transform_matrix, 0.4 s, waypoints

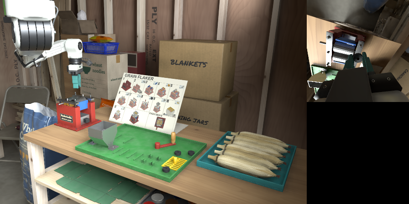R 839 368 204, 0 -1 -100, 89 45 -1, 28. Base. Camera -237 -798 544, 82 50 -27, 52 -85 2
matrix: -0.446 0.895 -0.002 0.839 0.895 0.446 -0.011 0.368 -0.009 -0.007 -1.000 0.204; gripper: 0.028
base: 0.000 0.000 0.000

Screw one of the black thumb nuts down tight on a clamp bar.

matrix: -0.490 0.871 0.004 0.844 0.871 0.490 -0.003 0.390 -0.004 0.002 -1.000 0.186; gripper: 0.000
